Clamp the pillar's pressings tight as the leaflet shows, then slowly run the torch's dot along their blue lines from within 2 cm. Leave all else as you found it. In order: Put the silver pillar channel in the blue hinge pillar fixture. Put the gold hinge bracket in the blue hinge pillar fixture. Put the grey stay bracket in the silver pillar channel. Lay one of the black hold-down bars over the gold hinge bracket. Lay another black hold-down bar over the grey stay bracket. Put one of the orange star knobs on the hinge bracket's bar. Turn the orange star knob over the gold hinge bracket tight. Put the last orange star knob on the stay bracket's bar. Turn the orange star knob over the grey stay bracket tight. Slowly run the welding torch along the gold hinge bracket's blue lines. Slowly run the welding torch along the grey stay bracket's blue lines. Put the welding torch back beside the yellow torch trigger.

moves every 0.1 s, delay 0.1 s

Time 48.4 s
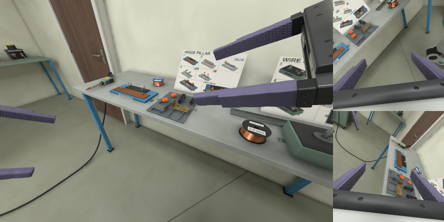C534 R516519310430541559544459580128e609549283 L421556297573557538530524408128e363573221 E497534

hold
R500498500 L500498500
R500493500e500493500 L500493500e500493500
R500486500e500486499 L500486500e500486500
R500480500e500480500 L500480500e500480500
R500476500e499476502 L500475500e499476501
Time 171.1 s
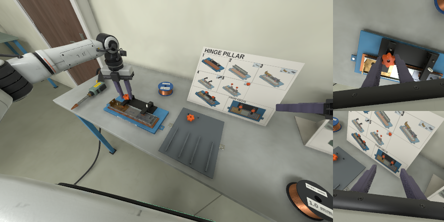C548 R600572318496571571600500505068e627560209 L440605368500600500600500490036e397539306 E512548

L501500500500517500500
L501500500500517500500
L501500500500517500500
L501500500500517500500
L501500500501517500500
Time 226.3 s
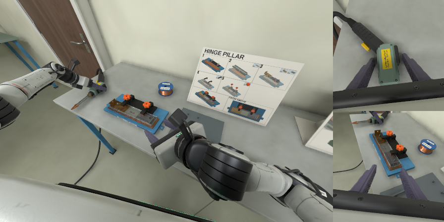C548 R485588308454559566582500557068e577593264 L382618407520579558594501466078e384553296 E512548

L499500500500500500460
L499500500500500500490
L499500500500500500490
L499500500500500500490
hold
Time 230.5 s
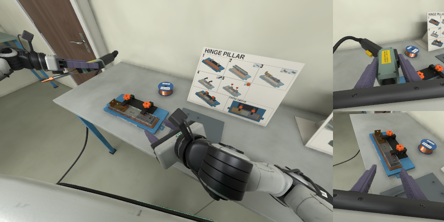C548 R485588308454559566582500557068e577593263 L406569389573536558567481428056e367546275 E512548

L533475471513519483500
L533478470513519482500
L533480469514519482500
L531481469514519483500
L530481469513519483500
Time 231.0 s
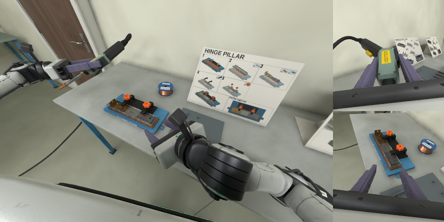C548 R485588308454559566582500557068e577593263 L424557373594496535534483407056e367552274 E512548

L529481468513518483500
L529482467513518482500
L529482467514519482500e519519516
L528483466514519483500e521518518
L525487468513518484500
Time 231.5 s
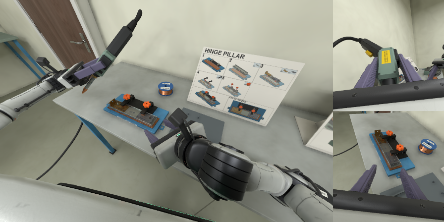C548 R485588308454559566582500557068e577593264 L438548357593462503503499400056e373561280 E512548

L521494472511516486500
L512504482508511491500
L503512491505507495500
L498516497
L498515499
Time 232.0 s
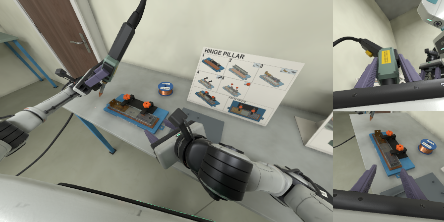C548 R485588308454559566582500557068e577593264 L444551349584448483487512402056e383570286 E512548

L500508498
hold
L502498497
hold
hold
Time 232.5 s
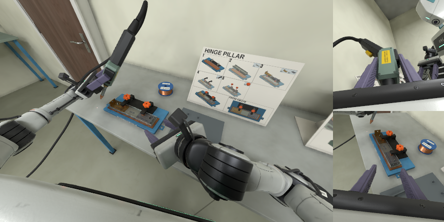C548 R485588308454559566582500557068e577593264 L443555349584449482487512402056e385572287 E512548

hold
hold
hold
hold
hold
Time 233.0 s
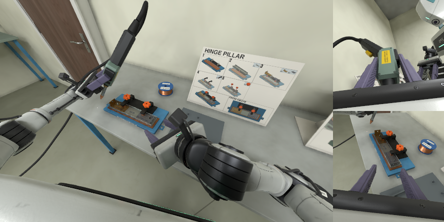C548 R485588308454559566582500557068e577593264 L443555349584449482486512402056e385572288 E512548

hold
hold
hold
hold
hold
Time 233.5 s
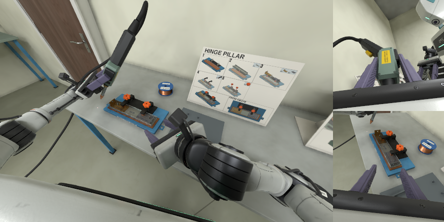C548 R485588308454559566582500557068e577593264 L443555349584449482486512402056e385572288 E512548

hold
hold
hold
hold
hold
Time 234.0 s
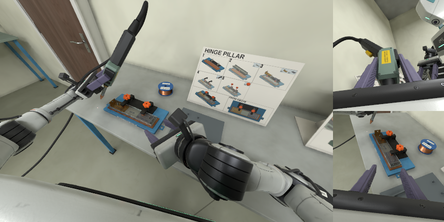C548 R485588308454559566582500557068e577593264 L443555349584449482486512402056e385572288 E512548

hold
hold
hold
hold
hold
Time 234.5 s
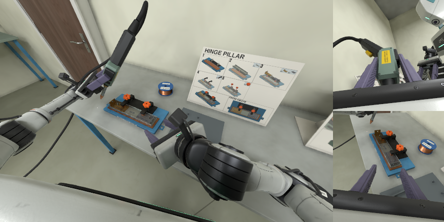C548 R485588308454559566582500557068e577593264 L443555349584449482486512402056e385572288 E512548

hold
hold
hold
hold
hold
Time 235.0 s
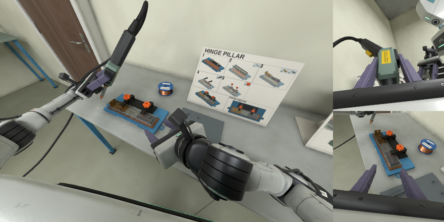C548 R485588308454559566582500557068e577593264 L443555349584449482486512402056e385572288 E512548

hold
L506501498
L510505498
L512507498
L512506499
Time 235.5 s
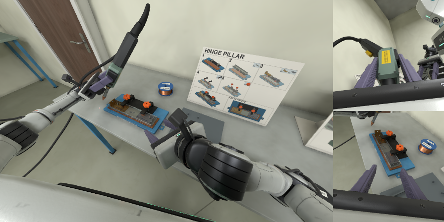C548 R485588308454559566582500557068e577593264 L446557349584449482486512402056e386573288 E512548

L511506498
L511507498
L511507498
L512506498
L512506498
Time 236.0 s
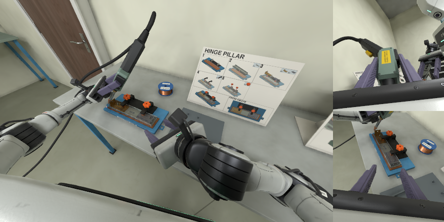C548 R485588308454559566582500557068e577593264 L451562350585450483487511401056e389576289 E512548

L512507497
L512508497
L511507497
L509500498
R500499498501500500500 L506497496
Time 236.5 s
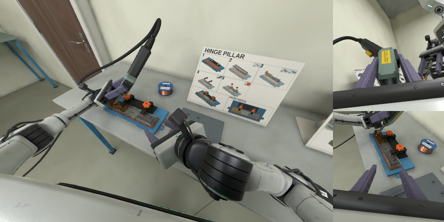C548 R485588308454559566582500557068e577593263 L456568349584448483487511402056e393578289 E512548

hold
hold
hold
hold
hold
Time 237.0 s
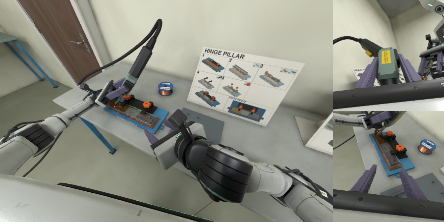C548 R485588308454559567582500557068e577593263 L457568349584448483487511402056e393579290 E512548

hold
hold
hold
hold
hold
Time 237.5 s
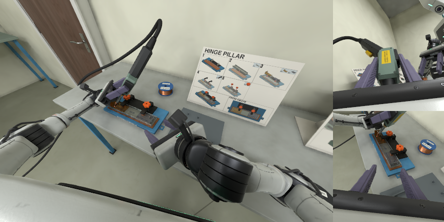C548 R485588307454559567582500557068e577593263 L457568349584448483487511402056e393579290 E512548

hold
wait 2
L502496497
L503496496
L504496496
hold
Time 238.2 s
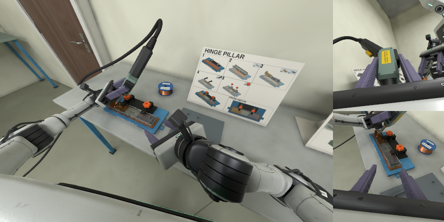C548 R485588307454559567582500557068e577593263 L458568349584448483487511401056e393579289 E512548

L503497497
L504497496
hold
L503496496
L504496496
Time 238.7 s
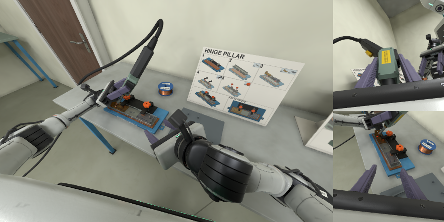C548 R485588307454559567582500557068e577593263 L458567349584448483487511401056e393579289 E512548

L504497496
L504497496
L504497495503503499500
L504497495
L504496496
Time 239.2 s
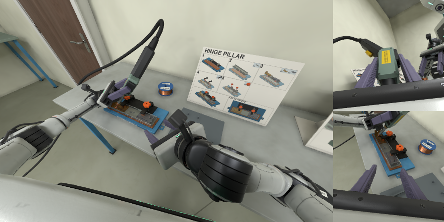C548 R485588307454559567582500557068e577593263 L460568348584448483487512402056e392579289 E512548

L504496496
L504497495
L504497495
L505496496
L505496496e504498503
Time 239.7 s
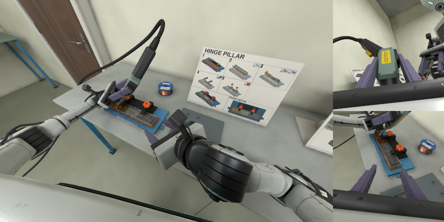C548 R485588307454559567582500557068e577593263 L461568347584448483487512402056e392580288 E512548

Le503499503
L504496496
L504496495
L505496495
hold
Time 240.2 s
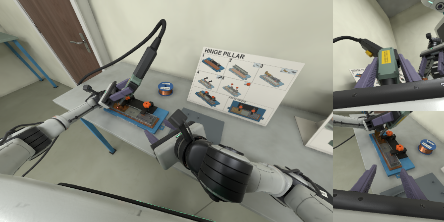C548 R485588307454559567582500557068e577593263 L462567347584448483487512402056e392580288 E512548

L504497496
L505497495
hold
L504496496
L504497496
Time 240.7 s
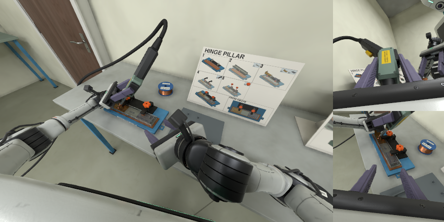C548 R485588307454559567582500557068e577593263 L463567346584448483487512402056e391580287 E512548

L504497495
L504497495
L504496496
L505496496
hold
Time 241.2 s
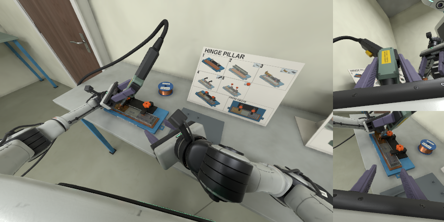C548 R485588307454559567582500557068e577593263 L464567346584448483487512401056e391580287 E512548

L504497495
L504496495
L504496496
hold
hold
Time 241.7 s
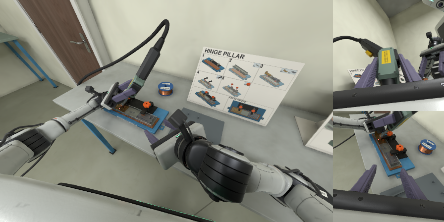C548 R485588307454559567582500557068e577593263 L465567345584448483487512401056e391580287 E512548

hold
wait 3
L503496496
L504496496
L504496496
L504496496
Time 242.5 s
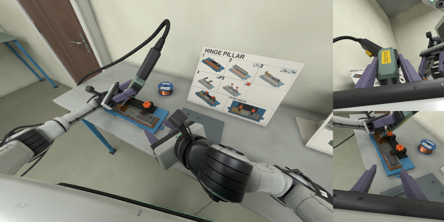C548 R485588307454559567582500557068e577593263 L466567345584448483487512402056e391580287 E512548

L504496496
L504496496
L505496495
hold
L504497496
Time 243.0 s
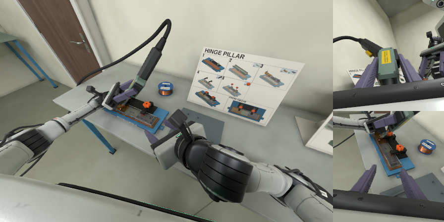C548 R485588307454559567582500557068e577593263 L467567344584448483487512402056e391581286 E512548

L504497496
L505497495
hold
L504497496
L505497496e504498503
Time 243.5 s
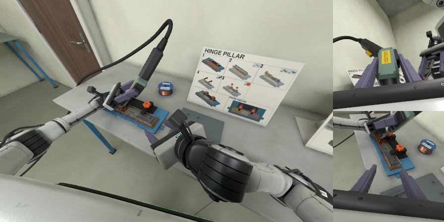C548 R485588308454559567582500557068e577593263 L468567344584448483487512402056e391581286 E512548

L505497495e504499502
L505496495e505500503
L504496496e505500503
L504497496e505500503
L504497496e505500503
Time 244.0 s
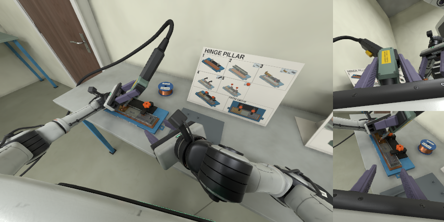C548 R485588307454559567582500557068e577593263 L469567343584448483487512401056e390581285 E512548

L505497496e505499504
L505497496e505499504
L505496495e505500503
L505496495e505500503
L505496495e505499504
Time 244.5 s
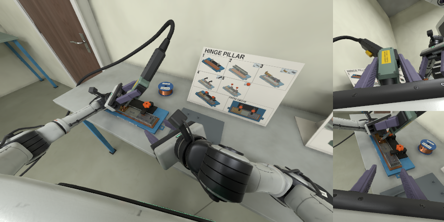C548 R485588307454559567582500557068e577593263 L470567343584448484488512401056e390581285 E512548

L505497496e505499504
L505497496e505499504
L505497496e505500503
L505497496e505500503
L505497496e505500503
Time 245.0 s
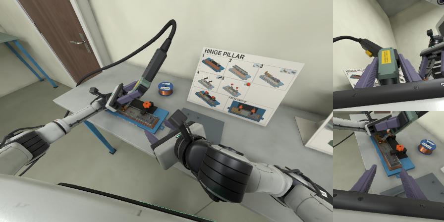C548 R485588308454559567582500557068e577593263 L472567342584448483488512401056e390581285 E512548

L505496495e504500503
L505496495e504500503
L505497496e505500503
L504497496e505500503
L504497496e505500502
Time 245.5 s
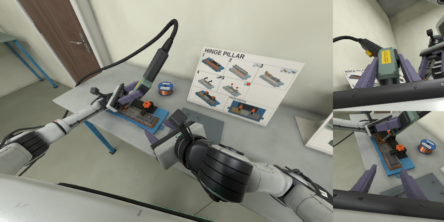C548 R485588307454559567582500557068e577593263 L473567341584448483487512402056e390581285 E512548

L504497496e505499504
Le504500504
hold
hold
L507497494
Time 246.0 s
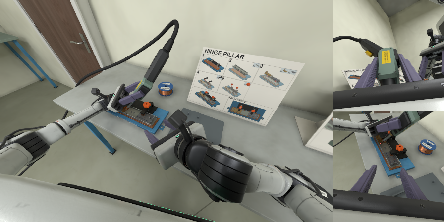C548 R485588307454559567582500557068e577593263 L474567341584448483487512401056e390582285 E512548

L513497492
L515497490
L515497490
L515497490
L514497490e505502502
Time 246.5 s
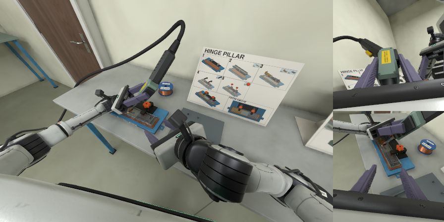C548 R485588307454559567582500557068e577593263 L479567338584448483487512402056e391583284 E512548

L514497491e505502502
L514497491e506502503
L514498491e506502503
L514498491e506502502
L513497491e507503503
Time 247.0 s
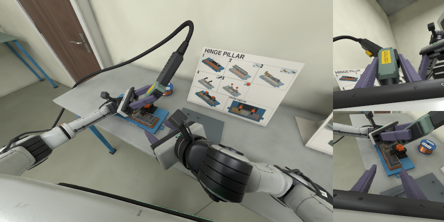C548 R485588307454559567582500557068e577593263 L487567334584448483487512402056e391584283 E512548

L512496492e506502503
L510497493e506501504
L507497495e506501504
Le504500503
Le503499504
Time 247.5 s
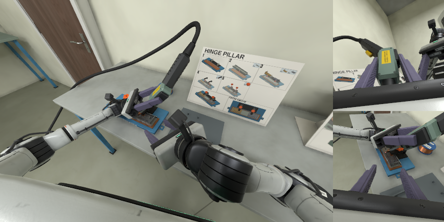C548 R485588307454559567582500557068e577593263 L491567332584448483487512402056e393586283 E512548

Le503499504
Le503499504
Le503499504
Le503499504
Le503499504
Le503499504
L502498497e504499504
Le504500504
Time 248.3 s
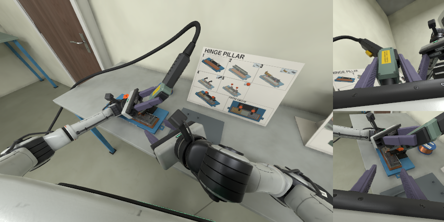C548 R485588307454559567582500557068e577593263 L491567332584448483487512402056e393586283 E512548

L503498497e504500503
L503497496e504500503
L503497496e504500503
L503497497e505500504
L504497497e505499504
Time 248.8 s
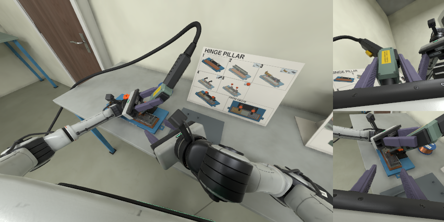C548 R485588308454559567582500557068e577593263 L492567331584448483487512402056e393586283 E512548

L504497496e504499504
L504497496e504500504
L503498496e504500504
L503497497e504499503
L504497497e505499504
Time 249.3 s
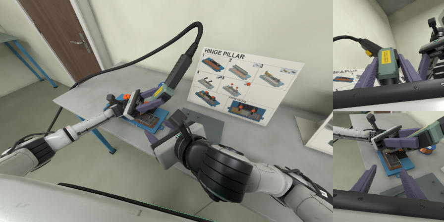C548 R485588307454559567582500557068e577593263 L493567330584448483487512402056e393586283 E512548

L504497496e505500504
L504497496e504500503
L503497496e504500504
L503498496e504500504
L503498497e505500504
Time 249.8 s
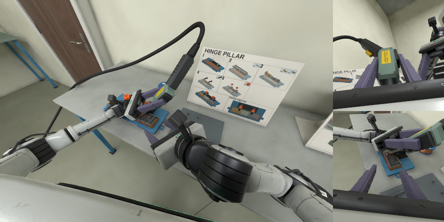C548 R485588308454559567582500557068e577593263 L494567330584448483487512402056e393587283 E512548

L504497497e505500503
L504497497e505500504
Le504500504
L503497497e504499504
L504497496e504499504
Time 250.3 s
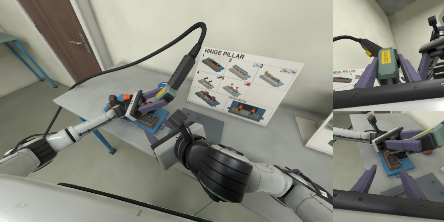C548 R485588307454559567582500557068e577593263 L496567329584448483487512402056e394587283 E512548

L504498496e505500504
L504498496e505500504
L503497496e505500504
L504497496e505500504
L504497496e504499504
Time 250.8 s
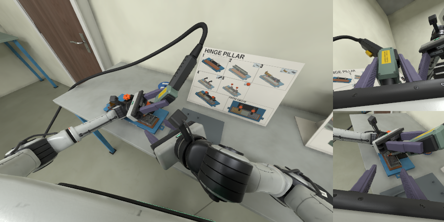C548 R485588307454559567582500557068e577593263 L497568329584448483487512402056e394588282 E512548

L504497496e504499504
L503497496e504500504
L504498496e505500504
L504498497e504499503
L504497497e505500504
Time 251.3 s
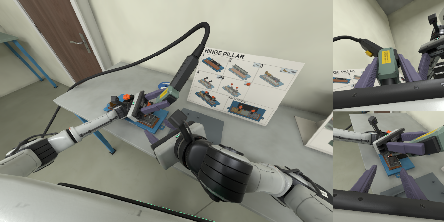C548 R485588307454559567582500557068e577593263 L498567328584448483487512402056e395588283 E512548

L503497497e504500504
L503498496e504500504
L504498496e504499504
Le504499503
L503497497
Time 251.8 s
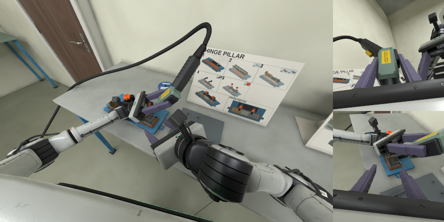C548 R485588307454559567582500557068e577593263 L499568327584448483487512402056e395588283 E512548

L504497497
L504497496
L503497496
L503498496
L504498496
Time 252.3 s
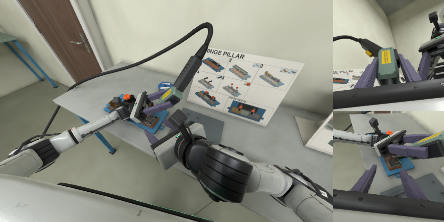C548 R485588307454559567582500557068e577593263 L501568327584448483487512402056e395588283 E512548

L504497496
L504497496
hold
L503497497
L504497497
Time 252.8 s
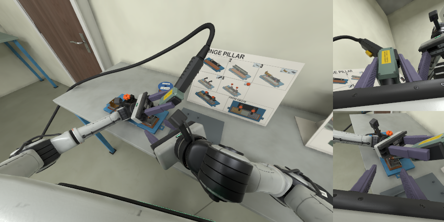C548 R485588307454559567582500557068e577593263 L502568326584448483487512402056e396589283 E512548

L504497496
L504497496
L503497496
L503497496e504500503
L504497496e504500503
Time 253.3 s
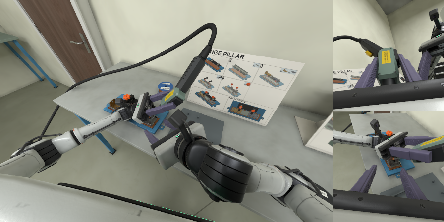C548 R485588307454559567582500557068e577593263 L503568326584448483487512402056e396589283 E512548

L504497497e505499504
L504498497e505499504
L503498497e504499504
L503497497e504500504
L504497497e504499504
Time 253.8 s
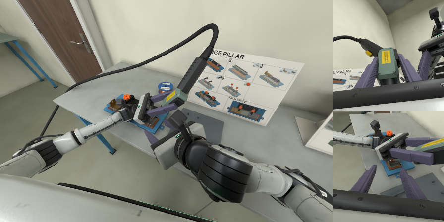C548 R485588307454559567582500557068e577593263 L504568325584448483487512402056e397590282 E512548

L504497496e504499504
L503497496e504499504
L503497496e504499504
L504497496e505500504
L504497496e505500504
